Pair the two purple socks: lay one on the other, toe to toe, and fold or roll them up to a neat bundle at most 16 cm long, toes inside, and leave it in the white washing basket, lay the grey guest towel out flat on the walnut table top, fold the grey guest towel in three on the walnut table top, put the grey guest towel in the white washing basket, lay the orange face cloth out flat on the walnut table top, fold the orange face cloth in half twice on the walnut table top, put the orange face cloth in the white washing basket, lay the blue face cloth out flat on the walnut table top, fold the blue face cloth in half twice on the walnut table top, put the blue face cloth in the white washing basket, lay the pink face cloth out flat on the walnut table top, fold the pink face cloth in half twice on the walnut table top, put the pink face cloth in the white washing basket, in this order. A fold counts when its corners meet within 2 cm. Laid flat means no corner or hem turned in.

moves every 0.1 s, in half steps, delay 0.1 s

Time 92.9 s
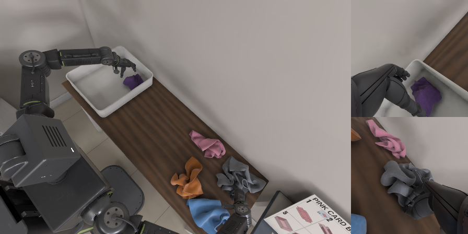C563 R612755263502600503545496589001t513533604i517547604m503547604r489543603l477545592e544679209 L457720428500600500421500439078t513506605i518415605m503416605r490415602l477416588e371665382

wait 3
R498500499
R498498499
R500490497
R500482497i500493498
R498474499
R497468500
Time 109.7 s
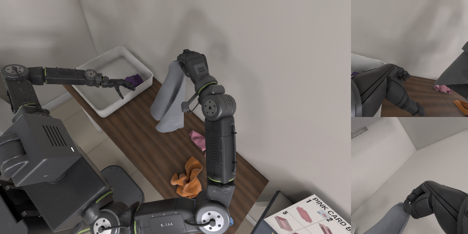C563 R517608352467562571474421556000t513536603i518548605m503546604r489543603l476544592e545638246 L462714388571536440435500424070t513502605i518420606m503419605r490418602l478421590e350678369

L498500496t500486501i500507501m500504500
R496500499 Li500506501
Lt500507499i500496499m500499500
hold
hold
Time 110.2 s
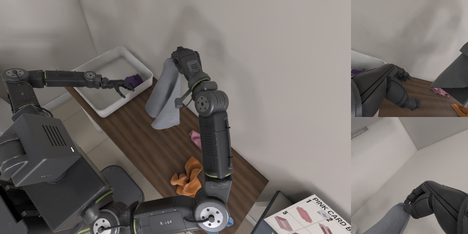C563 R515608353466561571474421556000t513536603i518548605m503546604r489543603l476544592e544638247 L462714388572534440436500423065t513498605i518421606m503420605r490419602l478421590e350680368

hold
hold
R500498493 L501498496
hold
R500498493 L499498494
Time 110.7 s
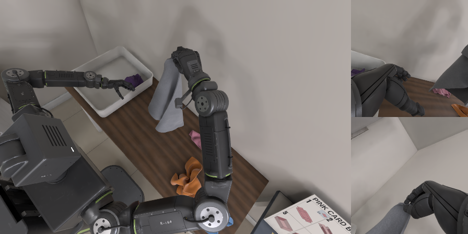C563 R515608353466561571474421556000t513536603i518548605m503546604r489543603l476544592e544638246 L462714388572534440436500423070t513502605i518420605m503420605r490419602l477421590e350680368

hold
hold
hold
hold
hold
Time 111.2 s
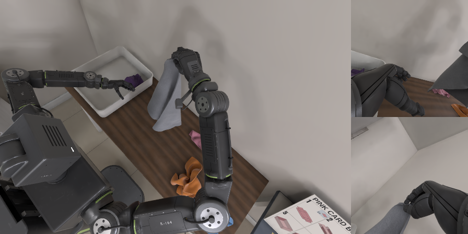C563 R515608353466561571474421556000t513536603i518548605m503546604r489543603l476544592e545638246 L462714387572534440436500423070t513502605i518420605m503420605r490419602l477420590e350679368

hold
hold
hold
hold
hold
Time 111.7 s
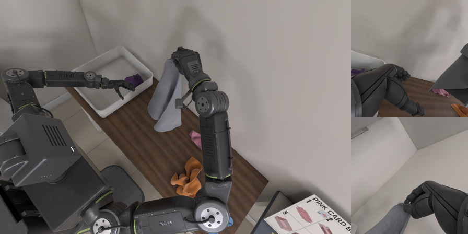C563 R515608353466561571474421556000t513536603i518548605m503546604r489543603l476544592e545638246 L462714387572534440436500423070t513502605i518420605m503420605r490419602l477420590e350679368

hold
hold
hold
hold
hold
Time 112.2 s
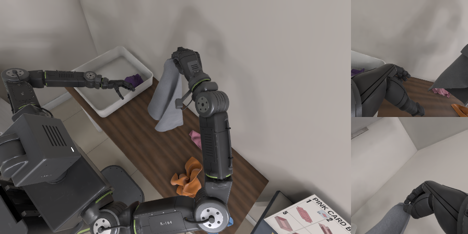C563 R515608353466561571474421556000t513536603i518548605m503546604r489543603l476544592e545638246 L462714388572534440436500423070t513502605i518420605m503420605r490419602l477420590e350679368

hold
hold
hold
hold
hold
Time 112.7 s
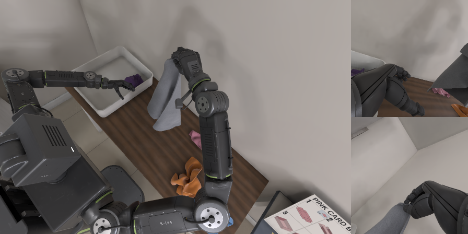C563 R515608353466561571474421556000t513536603i518548605m503546604r489543603l476544592e545638246 L462714388572534440436500423070t513502605i518420605m503420605r490419602l477420590e350679368

hold
hold
hold
hold
hold
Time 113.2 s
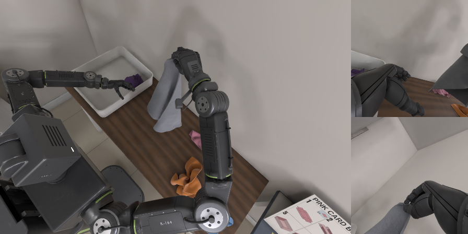C563 R515608353466561571474421556000t513536603i518548605m503546604r489543603l476544592e545638246 L462714387572534440436500423070t513502605i518420605m503420605r490419602l477420590e350679368

hold
hold
hold
hold
hold
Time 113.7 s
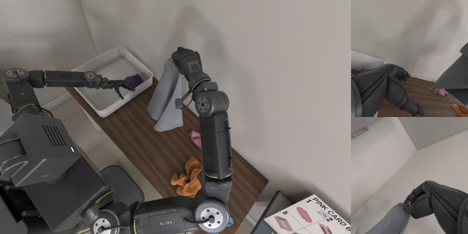C563 R515608353466561571474421556000t513536603i518548605m503546604r489543603l476544592e545638246 L462714388572534440436500423070t513502605i518420605m503420605r490419602l477420590e350679368

hold
hold
hold
hold
hold
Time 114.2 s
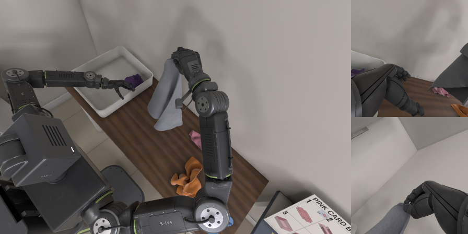C563 R515608353466561571474421556000t513536603i518548605m503546604r489543603l476544592e545638246 L462714388572534440436500423070t513502605i518420605m503420605r490419602l477420590e350679368

hold
hold
hold
hold
hold
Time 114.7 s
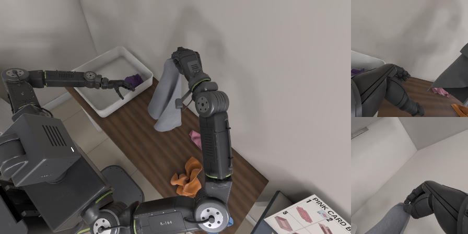C563 R515608353466561571474421556000t513536603i518548605m503546604r489543603l476544592e545638246 L462714388572534440436500423070t513502605i518420605m503420605r490419602l477420590e350679368

hold
hold
hold
hold
hold
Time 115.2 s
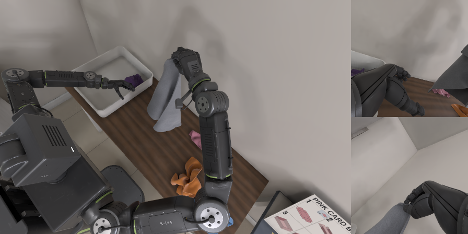C563 R515608353466561571474421556000t513536603i518548605m503546604r489543603l476544592e545638246 L462714387572534440436500423070t513502605i518420605m503420605r490419602l477420590e350679368

hold
hold
hold
hold
hold
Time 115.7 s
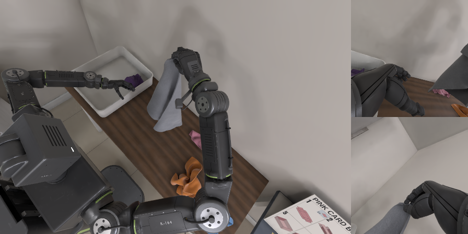C563 R515608353466561571474421556000t513536603i518548605m503546604r489543603l476544592e545638246 L462714388572534440436500423070t513502605i518420605m503420605r490419602l477420590e350679368

hold
hold
hold
hold
hold
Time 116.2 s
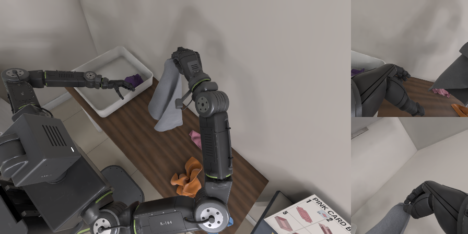C563 R515608353466561571474421556000t513536603i518548605m503546604r489543603l476544592e545638246 L462714388572534440436500423070t513502605i518420605m503420605r490419602l477420590e350679368

hold
R492498501 L496496502503500502500t500499500i500501500
R480500507500498500500 L490492507506500505500t500495501i500503501m500502500r500501500l499499500
R461500518 L481486518511500511500t500501500i500501500m500501500
R444502527500496500500 L473482525515500517500t500496500i500502500m500502500r500502500l499500500
R433504532 L470478530519500522500t500502499i500499499m500501500l500501500
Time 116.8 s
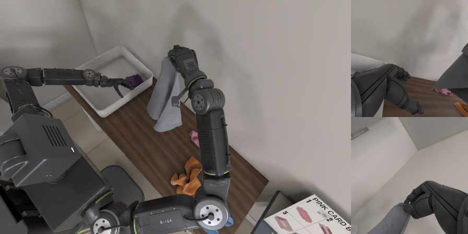C563 R508608357465562571473421555000t514536603i518548605m503546604r489543603l476544592e543636249 L459712391569544442436500423064t513499605i518422606m503421605r490420602l476420590e349675368

R433504532500496500500e483476532 L467478530519500525500t500501500i500499500r500502500
R435506528e482476529 L470480530520500523500t500495500i500503500m500503500
R439508526501496498500e482478529 L471480528520500523500t500499500i500501500m500500499l500501501
R443512524500496500500 L475482526520500523500t500497500i500502500m500501500r500501500
R449514521500496500500 L477480523520500526500t500502499m500501500r500502500l500502501
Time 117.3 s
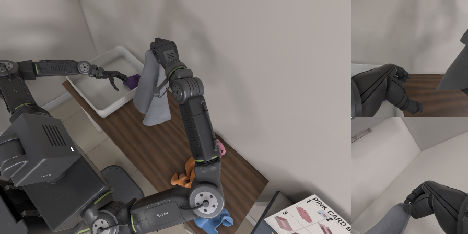C563 R495610363464562570472421555000t514536603i518548605m503546604r489543603l476544592e540631256 L453709398561562449436500423062t513497605i518423605m503423605r490422602l476421590e347667367

R451516518500496500500 L479482521520500526500t500501500
R456520514 L480482520523500525500t500495500i500504500m500503500r500502500l500502501
R457528513498496499500 L481484518523500525500t499500500i500499500m500501500
R459538511497496498500 L481486518522500527500t500496500i500502500m500501500r500502500
R461548511495496496500 L483486515522500527500t500501500i500501500m500501500
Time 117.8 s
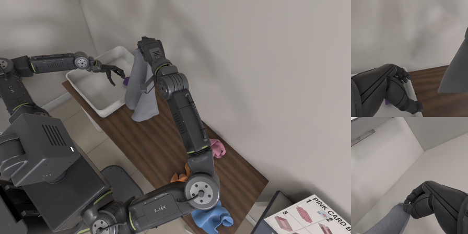C563 R484617368462563568469423555000t514536603i518548605m503546604r489543603l476544592e537629260 L447706404544581462436500423057t513495605i518426606m503425605r490425602l476424591e346664367

R468554508492498497500 L486488515523500525500t500499500i500501500r500502500l501502500
R478556503492498497500 L491490508522500524500t500494500i500503500m500503500
R485556496492496497500 L498492503519500522500t500498500i500502500m500502500r500502500l500501500
R497558488494496495500e508512496 L501496498515500519500t500498500i500502500
R506560482494498495500e513518490 L504498498515500517500t500501499m500501500l500501500e516538512
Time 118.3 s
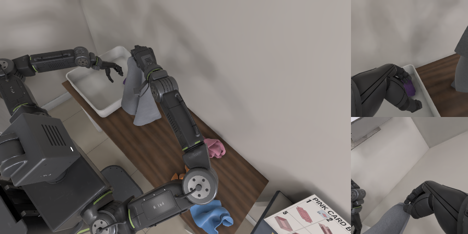C563 R480629369462567564466426558000t514536603i518548605m503546604r489543603l476544592e537630261 L445705406531592474436500423052t513492605i518428606m504428605r490427602l477425591e348668368

R517562475495498496500e519526482 L505500496515500517500t500498500i500502500
R523566470495498496500 L504500495513500515500t500500499i500501500m500501500r500501500l500501500
R531570466495498496500 L504500495513500515500
R535572464492498497500 L505498496512500514500r500502500l500501500
R538572461 L506500495512500514500m500501500
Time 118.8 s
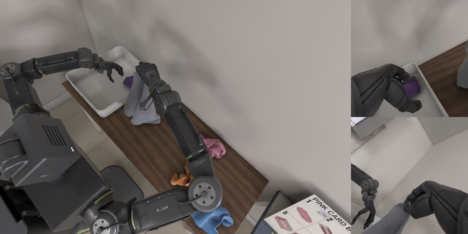C563 R486644363464571561463429561000t514536603i518548605m503546604r489543603l476544592e542637256 L446706406519597484436500423050t513492604i518429606m504429605r490429602l477427592e352675371

R538572461494496498500 L506500495510500513500t500499501m499500500l500501500
R538570461495496496500 L506502495510500510500i500501500m500501500
R535570461494498495500 L505502496510500510500i500500499m500500501l500501500
R532568462494498495500e518550463 L506502495508500509500t500494500i500502500m500501500
R531568463495498496500e515550464 L506502492508500509500t500499500i500501500m500502500r500501500
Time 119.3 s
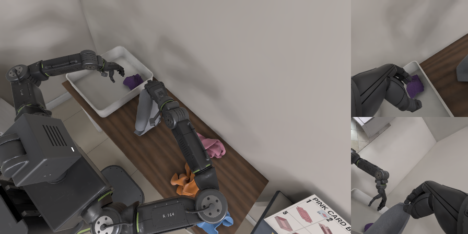C563 R494660355465574557461433563000t514536603i518548605m503546604r489543603l476544592e548650247 L447706406511599491436500423048t513490605i518430605m503429606r490430602l477429592e356679373

R532568464495496496500 L509504492507500508500t500497499i500503500
R532568464495496496500 L509504492507500508500t500501500i500501500e523512510
R532568464494498498500 L512506491507500508500e520508510
R531566466494498498500 L513504490507500508500m500501500r500501500l500501500e520508510
R530566465492498497500 L514506488507500508500e520508510
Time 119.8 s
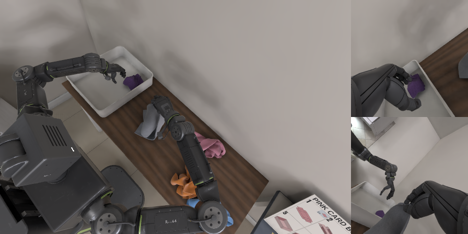C563 R502676347465577554458436565000t514536603i518548605m503546604r489543603l476544592e550663239 L449708405505600496436500423045t513489605i518432605m503431605r490431602l477429592e360681374

R530566465494498495500 L515506487505500506500e524506511
R532566464495498496500 L514506488505500506500e520504510
R532564464495498496500 L514506488t500499500e521506509
R531562466495498496500 L515506487503500502500i500501500e517504508
R530562468495498496500 L515506487r500501500e515506507
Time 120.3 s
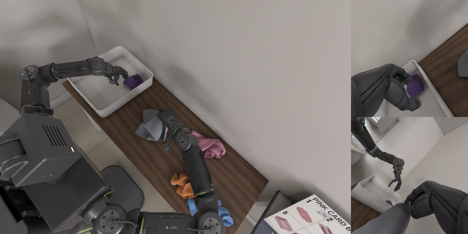C563 R509691340466580550456440566000t514536603i518548605m503546604r489543603l476544592e550672231 L453709403501600500436500423044t513489605i518432605m503432605r490431602l477430592e364682376

R530562468495498496500 L514508488m500501500e515504507
R528560466495498496500 L514506488l500501500e518506506
R528558466494498495500 L515506487e515502507
R528558466 L517506485e520500507
R529556469494500495500 L518506486e520502507
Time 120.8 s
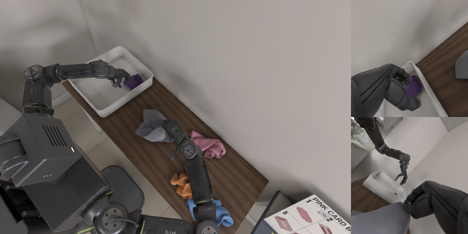C563 R516706332468583546453444568000t514535603i518548605m503546604r489543603l476544592e548678224 L457711400500600500436500423043t513489605i518433605m503433605r490432602l477431592e367683378

R529556469492500497500 L518506486e520502507
R529554469492498497500 L519506485e520504507
R528554471495498496500 L519506485e524500508
R525552471495498496500 L519506485e520502507
R524548473495500496500 L518506483e520500507
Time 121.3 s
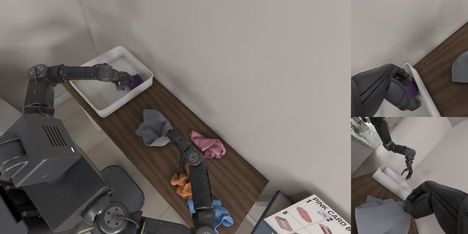C563 R523718326470585542451448570000t514535603i518548605m503546604r489543603l476544592e547682220 L461713397500600500436500423043t513489605i518433605m503433605r490432602l477431592e371683379

R518536476495500496500 L514506485e518496506
R512524484 L510502490e514494505
R507512490
hold
hold
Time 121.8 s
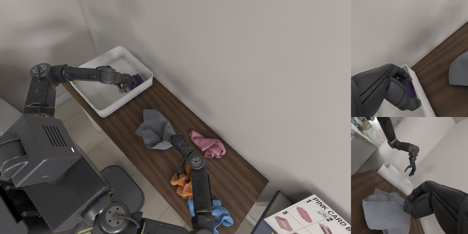C563 R525723323471586541450450571000t514535603i518548605m503546604r489543603l476544592e546683218 L463714396500600500436500423043t513489605i518433605m503433605r490432602l477431592e373682380

hold
hold
hold
R497498500
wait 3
L500500493500506500500
L504502485500510500500e502494501
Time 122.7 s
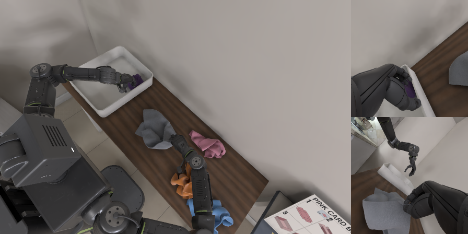C563 R525723323471587541450450571000t514535603i518548605m503546604r489543603l476544592e546683218 L463714396500600500436500423043t513489605i518433605m503433605r490432602l477431592e373682380

L508504473500520500500e500486503
R498500499 L511506466500526500500
L515508458500532500500
L515512454500534500500
L515514454500536500500
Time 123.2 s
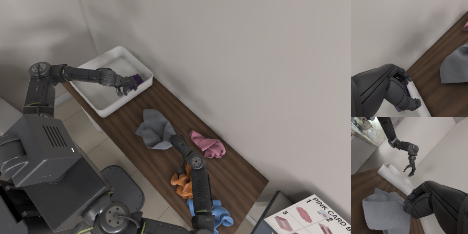C563 R525723323471587541450450571000t514535603i518548605m503546604r489543603l476544592e546684218 L466715390500600500424500436043t513489605i518433605m503433605r490432602l477431592e373681381

L515514454500536500500
L515516454500538500500
R498498499 L514516453500538500500
L514518453498536499500
L514518453498536499500t500499500r500501500
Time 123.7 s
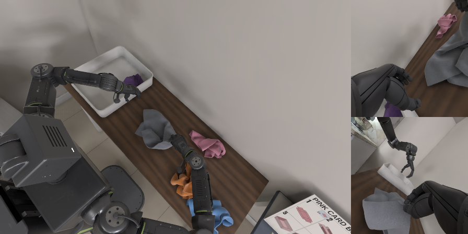C563 R525723323471587541450450571000t514535603i518548605m503546604r489543603l476544592e546684218 L470720378500600500407500462043t513489605i518433605m503433605r490432602l477431592e374683381

L513522454500536500500i500501500m500501500
L513522454500536500500
L513524454500536500500
L511526453498536499500l500501500
L510528455498536499500
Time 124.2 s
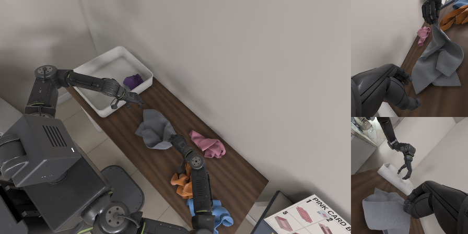C563 R525723323471587541450450571000t514535603i518548605m503546604r489543603l476544592e546684218 L473724369500600500401500487042t513488605i518433605m503434605r490433602l477431592e377686381

L510530455500536500500t500499500
L510532455500536500500
L510534455500536500500r499501500
L509534456500536500500i500501500
L509532459498534499500r500501500
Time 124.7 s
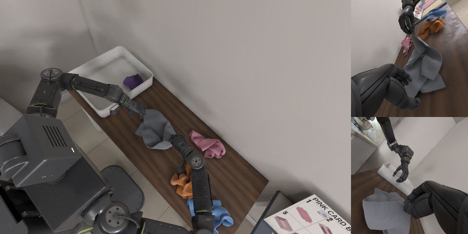C563 R525723323471587541450450571000t514535603i518548605m503546604r489543603l476544592e546684218 L475732359500600500401500515041t513487605i518434605m503434605r489433602l477432592e381690380

L507526468498526499500
L504518475500518500500
hold
L499502494500504500500
hold
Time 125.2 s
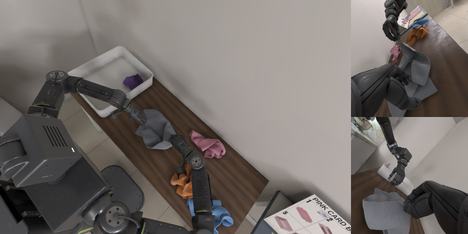C563 R525723323471587541450450571000t514535603i518548605m503546604r489543603l476544592e546684218 L477736354500600500405500530041t513487605i518434605m503434605r490434602l477432592e383692380

L498500499
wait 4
L497500500
hold
hold
hold
L504504495500500497500m500501500
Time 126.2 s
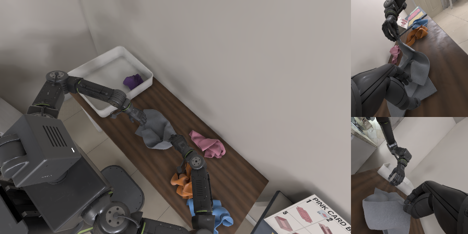C563 R525723323471587541450450571000t514535603i518548605m503546604r489543603l476544592e546684218 L477736354500600500405500531041t513487605i518434605m503434605r490434602l477432592e383693380

L512512491t500499500l500501500
L522524481498500493500i500501500e520514497
L530534478497500490500r500501500l500501500
L532538474497500490500m500501500
L530540475499500492500
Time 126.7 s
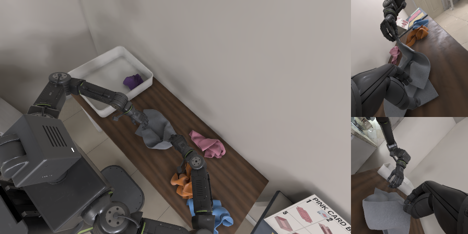C563 R525723323471587541450450571000t514535603i518548605m503546604r489543603l476544592e546684218 L481741351504600498405504531039t513486605i517435605m503435605r490434602l477433592e387696379

L523538480499500494500
L514536488
L506532492500500497500
L501528496
L500524497500500500500
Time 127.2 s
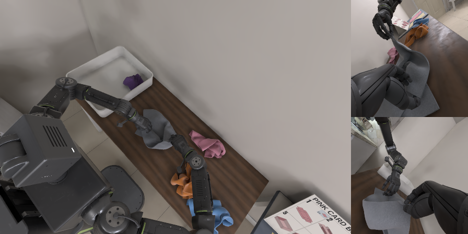C563 R525723323471587541450450571000t514535603i518548605m503546604r489543603l476544592e546684218 L486750348507600498405508531039t513486605i517435605m503435605r490435602l477433592e390701377

L498522499500500503500
L500516500502500504500
L500510500502500504500
hold
L497504500
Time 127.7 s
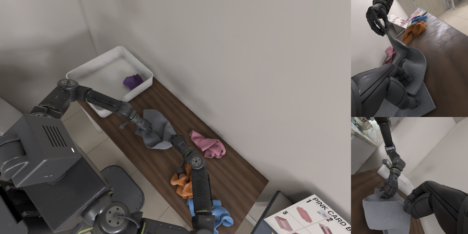C563 R525723323471586541450450571000t514535603i518548605m503546604r489543603l476544592e546684218 L486753348505600498405505531039t513486605i518435605m503435605r490435602l477433592e391703377

hold
L497502500
hold
Lt500498500i500502500m500501500r500501500l500502500
L498502499t500495499r500505500l500506500
L501502498498500499500t500498500m500502500r500502500l500503500
L503502500498500496500i500501500m500501500r500505500l500504500
L504502498499500494500t500495500i500503500m500501500l500503500
L505502496499498494500t500498500i500502500m500502500r500502500
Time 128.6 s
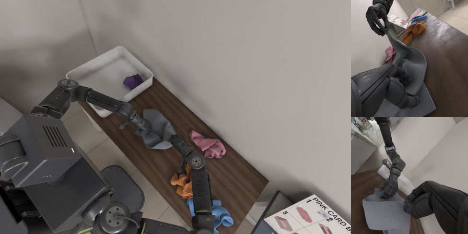C563 R525723323471586541450450571000t514535603i518548605m503546604r489543603l476544592e546684218 L487753347507600498405508531032t513483605i518438605m503438605r490440602l477439592e390703376

L508502496498498493500t500495500i500507500m500507501r500505500l500505500
L508502496t499496500i500504500m500504501r500505500l500505500
L507502498496500495500t499495500i500504500m500504500r500505500l500505500
L505502496498500496500t500495500i500504500m500505500r500505500l500504500
L504502498499500494500t500496500i500504500r500505500l500505500
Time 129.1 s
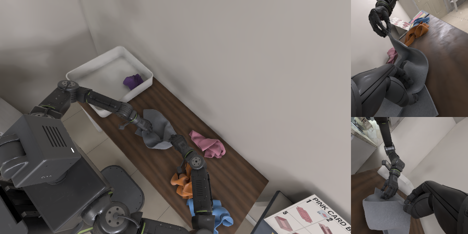C563 R525723323471586541450450571000t514535603i518548605m503546604r489543603l476544592e546684218 L489753347512599496405512530017t513476605i518446605m504446605r490448602l477446592e391704376

L504502498499500494500t500495500i500504501m500504501
L504502498t500495500i500504501m500504501r500504500l500504500
L502502497498500496500t500495500i500505500m500505500
L501502498t500495499i500503499m500501500r500505500l500505500
L501504498t501489497i500506498m500503499r500505500l500505500
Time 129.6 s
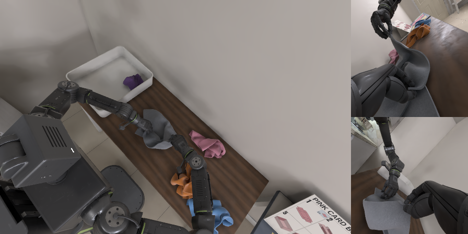C563 R525723323471586541450450571000t514535603i518548605m503546604r489543603l476544592e546684218 L490753346515599495406516530006t513470605i518452606m504452605r490453602l476451592e390705375

L501502498498500499500t501484494i500508497m500504498
hold
L498502499
hold
hold
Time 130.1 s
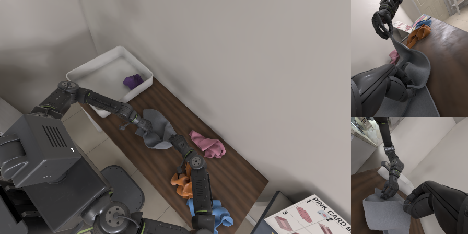C563 R525723323471586541450450571000t514535603i518548605m503546604r489543603l476544592e546684218 L490753346516599495406517530002t513467604i518452605m503453604r490457602l476456592e390705375

Li499508497
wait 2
L497498500502500501500
R497498500498502499500 L496492502502498504500
R496498502498506499500 L494482505502496507500
R494494501497508498500 L491472508503494510500
R493492502497510498500 L489462511503492510500
R493490502497510498500 L487456513503490510500
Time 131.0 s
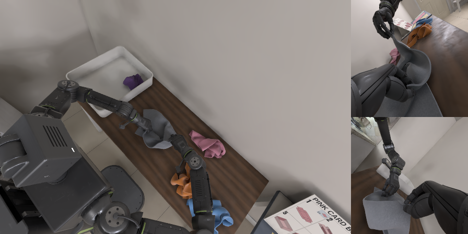C563 R525722324474588541453452574000t514535603i518548605m503546604r489543603l476544592e546682217 L489748348510599497404511527001t513467604i518452605m503453604r490457602l476456592e391703377

R492490504497512498500 L486454515502490507500
R494488505498512499500 L487450517501490506500
R492486507498514499500 L484448521500490503500
R491484508500514500500 L482446524500488500500
R489482511500516500500 L477444530501486496500
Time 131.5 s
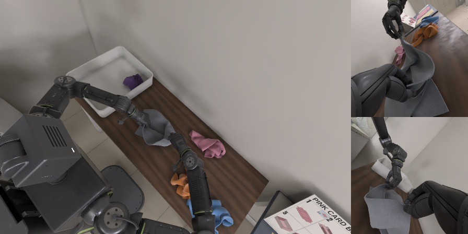C563 R524719326479588542461453579000t514535603i518548605m503546604r489543603l476544592e547679217 L485737353508600499402508518001t513467604i518452605m503453604r490457602l476456592e388698379

R487476513500518500500 L476440535499486492500
R486472515501518498500 L474438540499486489500
R485468516501518498500e509448517 L473436545498484486500
R485466519500520500500e510442520 L473432548498484483500
R485462519500520500500e506454522 L476430547497484480500
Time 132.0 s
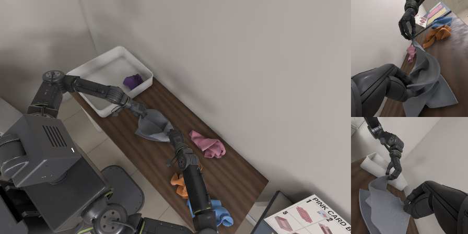C563 R521713330486588544473453584000t513536603i518548605m503546604r489543603l476544592e549670220 L480723363518598499402518506001t512467604i518452605m503453604r490457602l476456592e378690380

R485458519500520500500 L479430547499484479500
R490458520500520500500 L483430545500484480500
R494456521500522500500 L488428541500484480500
R498454519502522501500 L494426538502484481500
R501448518503522500500 L499424534502484481500
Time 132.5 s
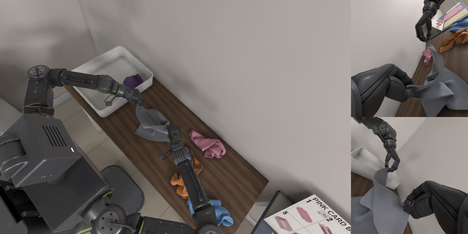C563 R520705334492589546485454587000t513536603i518548605m503546604r489543603l476544592e549669223 L478708372532595502405532495001t512466604i518452605m503453604r490457602l476456592e368683378

R504444518504520501500 L501424531502486481500
R507436520506518499500 L507420530502486481500
R510430523507518500500 L508418532502486481500
R513424525510518500500e503478525 L513416533502486481500e505482506
R516420528512520501500 L513416533503486480500
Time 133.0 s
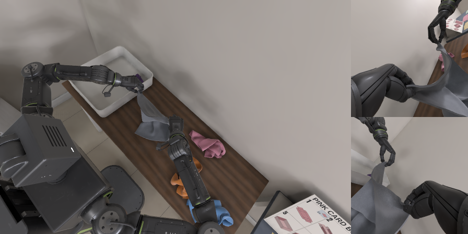C563 R522689340499586551499449586000t513536603i518548605m503546604r489543603l476544592e550668227 L480689380545589507412546485001t512466604i518452605m503453605r490457602l476456592e367679379

R518414529513520500500 L516414532503486480500
R520414530514518498500 L517414531505488481500
R520412530514518498500 L517414531505488481500
R521416529514516498500 L518418529506490482500
R520418526514516498500 L519418527506490482500
